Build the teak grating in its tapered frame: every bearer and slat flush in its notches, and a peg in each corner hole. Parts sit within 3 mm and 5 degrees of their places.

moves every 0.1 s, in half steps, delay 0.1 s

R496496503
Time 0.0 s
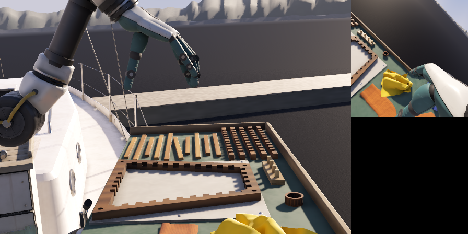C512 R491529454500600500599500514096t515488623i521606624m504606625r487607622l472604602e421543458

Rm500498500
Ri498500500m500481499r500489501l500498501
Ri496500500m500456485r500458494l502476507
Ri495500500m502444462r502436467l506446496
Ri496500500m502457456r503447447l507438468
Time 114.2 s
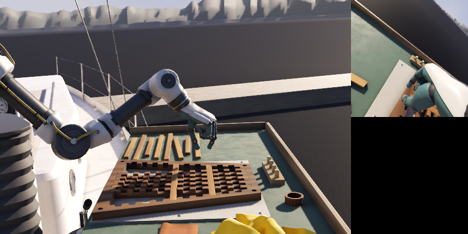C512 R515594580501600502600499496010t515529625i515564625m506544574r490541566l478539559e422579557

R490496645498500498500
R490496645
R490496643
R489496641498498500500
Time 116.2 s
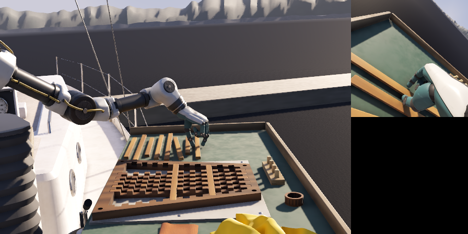C512 R514609631502600500600498497010t515529625i515564625m506544574r490541566l478539559e419564590

hold
hold
Rt501506500i501495500
hold
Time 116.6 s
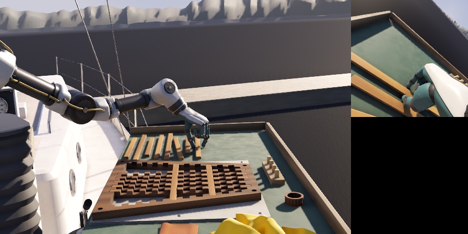C512 R514609631502600500600498497010t514529625i515564625m506544574r490541566l478539559e419563590

Rt501507500i501495500
Rt500508499i500495500
Rt501505498i500498499
Rt501509497i501494498m500500498r500500498l501500499
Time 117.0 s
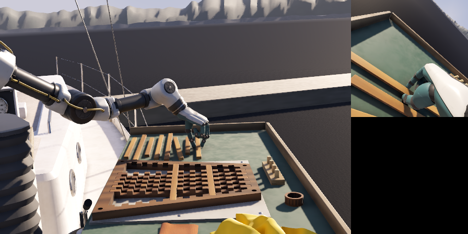C512 R514609631502600500600498497005t515532625i516560626m506544574r490541566l478539559e419563590

Rt501510497i501492497m500500497r500500497l501500497
hold
Rm500500497r500500497
Rm500500497r500500497l500500498
Rm500500497l500500498
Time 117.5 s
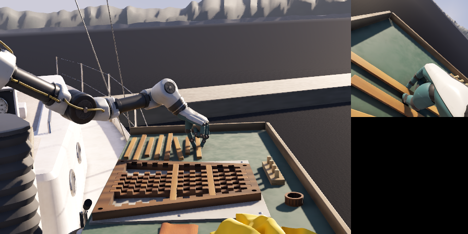C512 R514609631502600500600498497004t515533625i516559625m507544571r490540562l479540556e419563590

Rm500500497r500500497l500501498
hold
Rm500500497r500501497l501501498
hold
Rm500500497l500501498
hold
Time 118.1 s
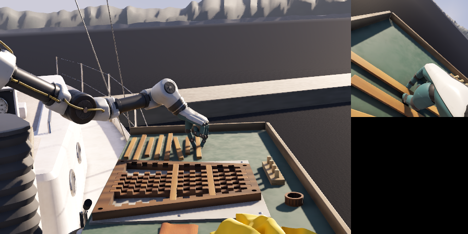C512 R514609631502600500600498497004t515533625i516559625m507544565r490541558l479541552e419563590

R498496498m500500498r500501499
R498480498
R498458498
R494424491500498502500
R487406474501494506500
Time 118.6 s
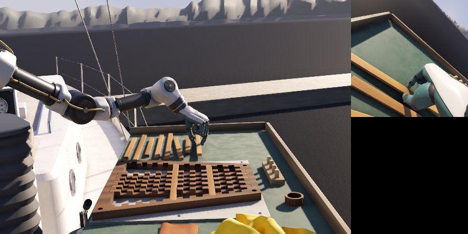C512 R514605630501600500600499497004t515533625i516559625m507544564r490542557l478542552e419563590

R475422436501484516500
R464460399499474525500
R458488374498466531500
R458494374496466531500
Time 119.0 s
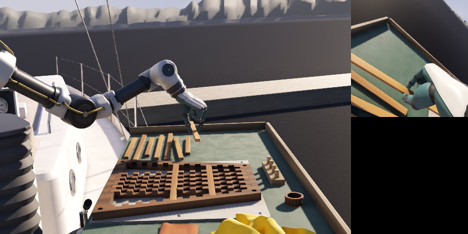C512 R509593617490600500599510509004t515533625i516559625m507544564r490542557l478542552e421570580

R462496393495472527500
R470498420496478521500
R481498455496486513500
hold
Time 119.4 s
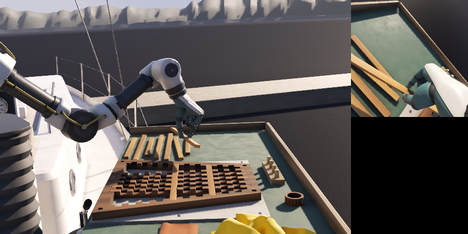C512 R502593598475597495593525526004t515533625i516559625m507544564r490542557l478542552e425574567

hold
hold
hold
B498500496
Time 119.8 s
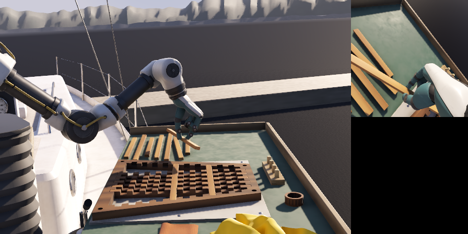C512 R502593597474596494592527527004t515533625i516559625m507544564r490542557l478542552e425573567

B492500483
B485500466
R491494496502500500500 B477500449
B472501438
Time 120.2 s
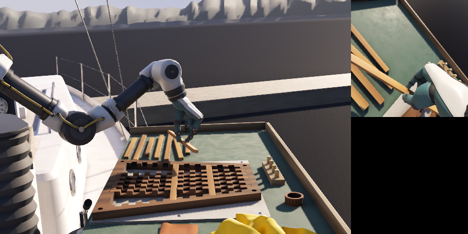C512 R500593584473596495594527521004t515533625i516559625m507544564r490542557l478542552e419574556

B469501432
B469501432
B471501437
B478501450
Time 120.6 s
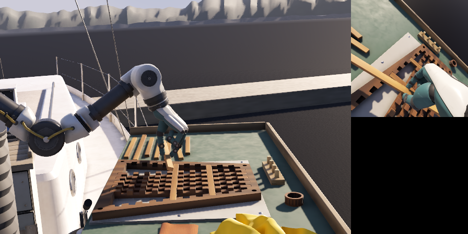C512 R485593546473596501596527503004t515533625i516559625m507544564r490542557l478542552e402574535

R503498505 B485500466
B493500483
hold
hold
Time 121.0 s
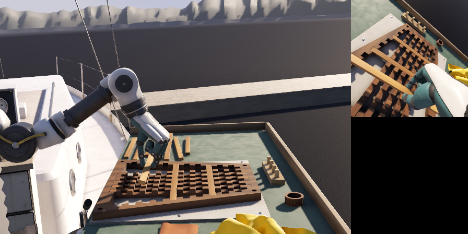C512 R477592531474596504596527494004t515533625i516559625m507544564r490542557l478542552e396573529

hold
hold
hold
R491508498
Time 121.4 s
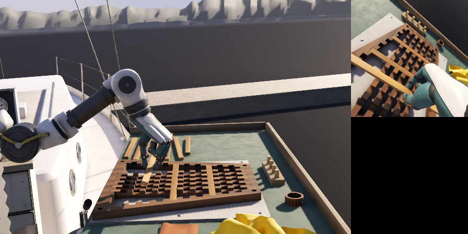C512 R479593532473596503596527495004t515533625i516559625m507544564r490542557l478542552e396573529

R491524498502500500500
R491536498
R493534497502500498500
R496526499
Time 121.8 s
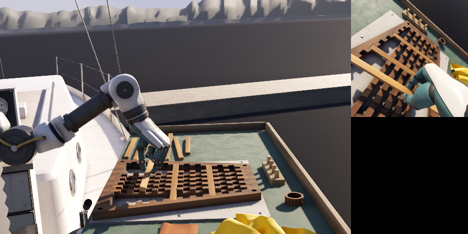C512 R477598531473596504596527495004t515533625i516559625m507544564r490542557l478542552e393576528

R496518501
R497508505
R498504509
R497502507502500502500
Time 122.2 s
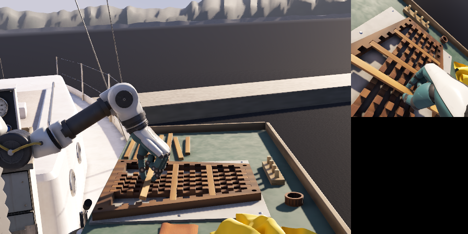C512 R477602531474597504596526495004t515533625i516559625m507544564r490542557l478542552e392578528

R498504502506500501500
R500502498
R502500498502500498500
R502498500500498492500
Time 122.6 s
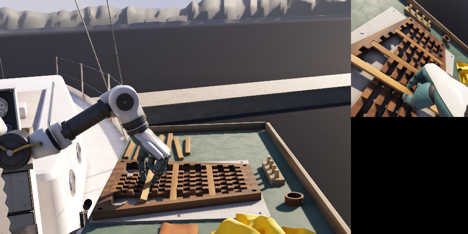C512 R477603532474596507596527496004t515533625i516559625m507544564r490542557l478542552e392578527

R498498500499498484500
R494500499498498472500
R490500500499500464500t500508498r499501499
R486500501499500465500
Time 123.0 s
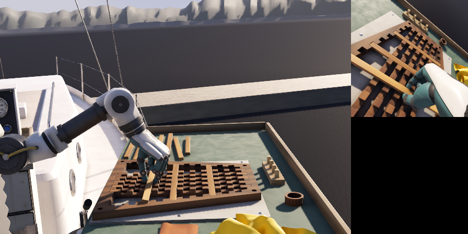C512 R478604531486599506599514497004t515533625i516559625m507544564r490542557l478542552e385583525

R488500502500500471500
R492502502
hold
R496502501
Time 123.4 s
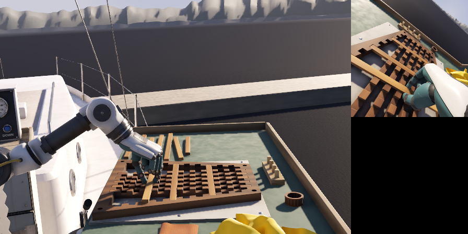C512 R477604531503600506600498497003t514534624i515560626m507544564r490543556l478542552e379588524

R496502501498500502500
hold
hold
R496500501t499505499i501493498
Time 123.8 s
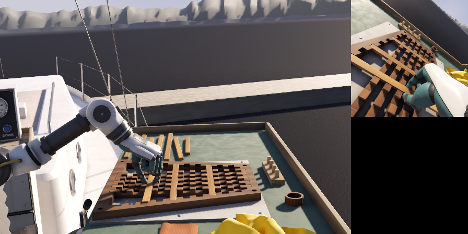C512 R477604531502600506600498497003t515534625i515560626m507544564r490543556l478542552e379588524

Rt500502499i501497499
Rt500499500i500501500
R498498500t500496500i500503500
R498496500t500495500i499503500
R498490500
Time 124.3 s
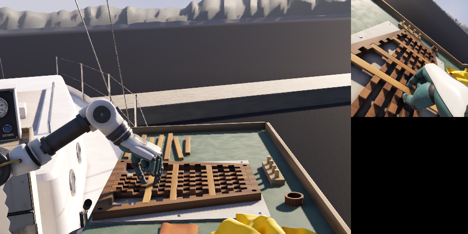C512 R477605531501600506600499497007t515531624i515563626m507544564r490543556l478542552e379588524

R498478502t499497500
R501464504
R508448511500506500500m500500502r500499501l500499501
R520440518498516500500m500499505r500499504l501498503
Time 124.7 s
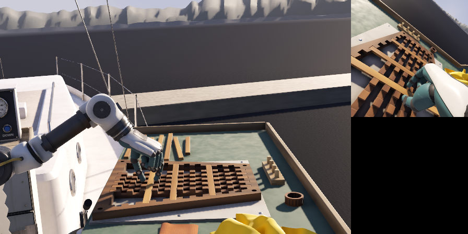C512 R478600532502600506600499496011t515529624i515565626m507544564r490542556l478541552e381586525

R538454535496530501500m500499504l500499503
R553476551494542501500t500501500m500498505r500499507l501499506
R561492561494548501500m500498504
R559494560494548501500r500499505
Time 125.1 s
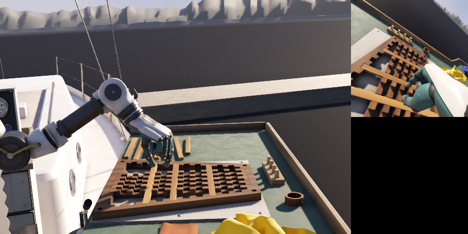C512 R487594540501600503596500472009t515529624i515565626m507542570r490541563l479540558e390578540

R547494550494542499500m499500502r500500502l500500502
R532496538494532499500m499501502
R515496522496518499500r500500501
hold
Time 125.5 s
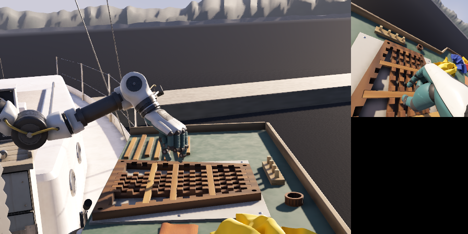C512 R495594547501600499587499451009t515530624i515565626m506542572r490541566l478540559e396569549

Rm500501501
Rm500501501
hold
Rm500501501 B501500504
Rm500501501 B504498514
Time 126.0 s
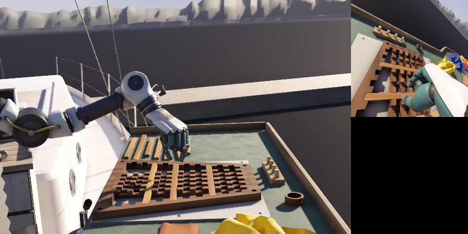C512 R495594547501600499587498451009t515530624i515565626m506543573r490540566l478540559e396569550

B507496529
B511494544
B514493557
B517492567
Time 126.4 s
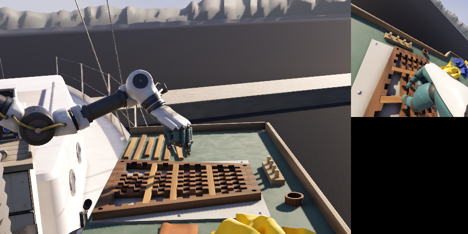C512 R500594563502600499591498459010t515530624i515565626m506544574r490540566l478540559e403568557

B518491573
B519491575
R496496501 B519491574
B517492569
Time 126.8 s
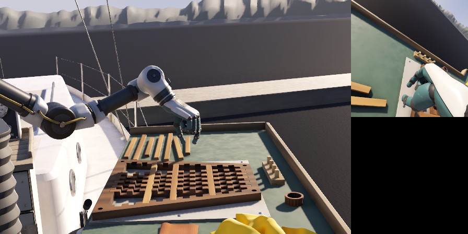C512 R506594599502600499598498479010t515530624i515565626m506544574r490540566l478540559e412568574

B515493560
B512494549
B509495535
B504498519
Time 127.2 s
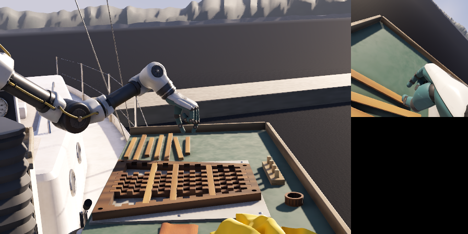C512 R505594628502600499600498495010t515530624i515565626m506544574r490540566l478540559e416569586

hold
hold
hold
hold
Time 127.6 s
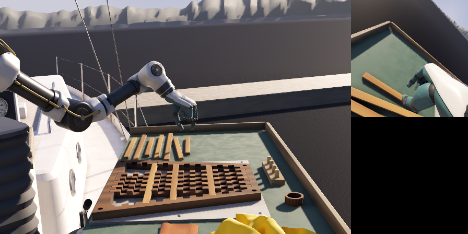C512 R504594631502600500600498497010t515530624i515565626m506544574r490540566l478540559e416569587

hold
hold
hold
hold
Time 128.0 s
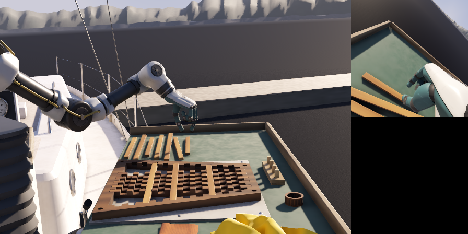C512 R504594631502600500600498497010t515530624i515565626m506544574r490540566l478540559e416569587

hold
hold
hold
R500516498
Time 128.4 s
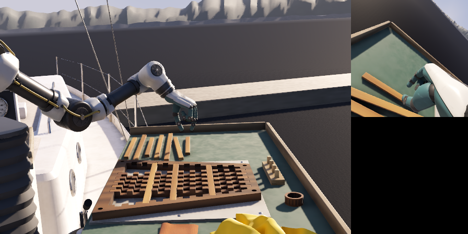C512 R504594631502600500600498497010t515530624i515565626m506544574r490540566l478540559e416569587

R500536498
R499558496
R500562498
R500552498
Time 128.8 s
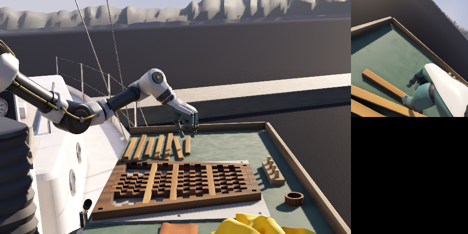C512 R505603631502600499600498497010t515530624i515565626m506544574r490540566l478540559e415571585

R498534498
R500516500
R502508500
hold
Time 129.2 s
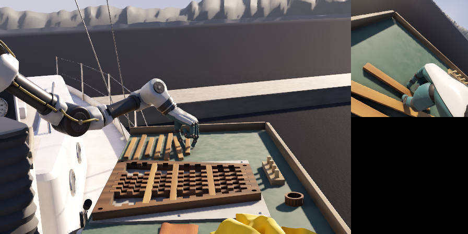C512 R505609631502600500600498497010t515530624i515565626m506544574r490540566l478540559e415572585

R500498500500500502500
R498498500
hold
hold
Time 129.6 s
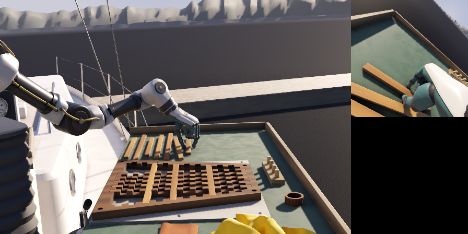C512 R506609631501600500600499497010t515529624i515565626m506544574r490540566l478540559e416571585

Rt500505500i501494500
hold
Rt500505500i501493500
Rt500505500i501492499
Rt501504499i501493498r500500499
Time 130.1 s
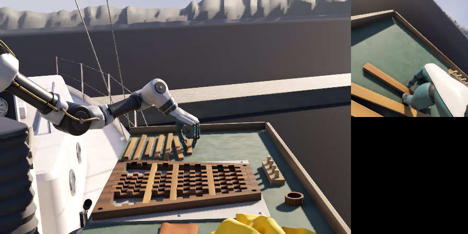C512 R506609631501600500600499497004t515533625i515561627m506544574r490540566l478540559e416571585

Rt501508497i502490496m500500497r500500497l501500498
hold
Rt501510497i501489497m500500497r500500497l501500497
Rm500500497r500500497
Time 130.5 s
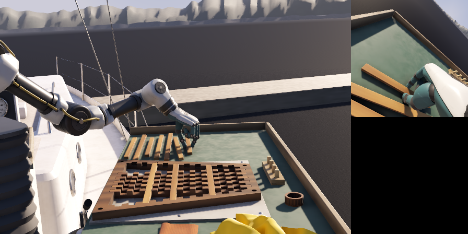C512 R506609631501600500600499497003t515533624i516560626m506544571r490540563l479540557e416571585

Rm500500497l501500498
Rm500500497r500500497l500500498
hold
Rm500500497r500501497l500500498
hold
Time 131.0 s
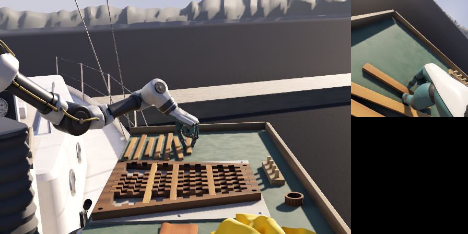C512 R505609631501600500600499497004t515533624i516559626m506544568r490540560l479540554e416571585

Rm500500497r500501498l500501498
R496496499
R496480499m500501498r500501498
R497456496
R504424487r500501499l500501499
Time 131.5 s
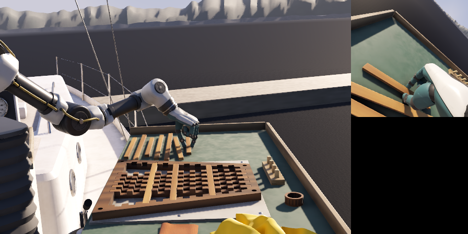C512 R505608631501600500600499497004t515533624i516559626m506545564r490542557l478541552e416571585

R508408468500500502500
R520424429501502506500
R531456392500502508500
R537484368500502510500
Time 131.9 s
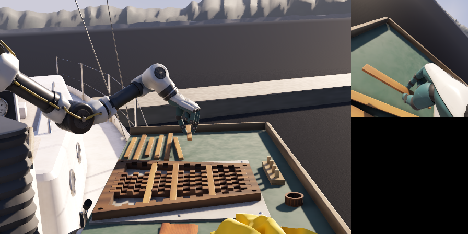C512 R508594622499600500600501496004t515533624i516559626m506545564r490542557l478542552e421571579

R538492364500500510500
R537494366500500512500
R537496366498500513500
R537494368498502511500
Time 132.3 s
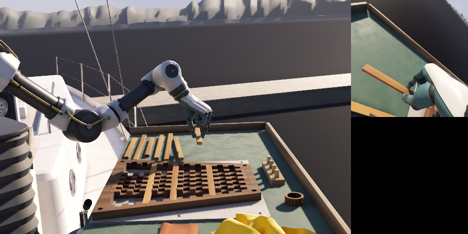C512 R515593596491600500600509496004t515533624i516559626m506545564r490542557l478542552e430573560

R537496366500502510500
R537494366500502510500
R536496364500502510500
R538494366500502510500
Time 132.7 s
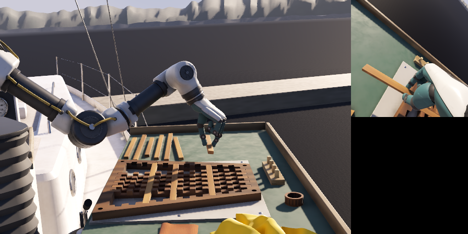C512 R523593570484599500599516495004t515533624i516559626m506545564r490542557l478542552e437569540

R538496366500502510500
R538494366500500510500
R533494371500500510500
R529494390500502508500
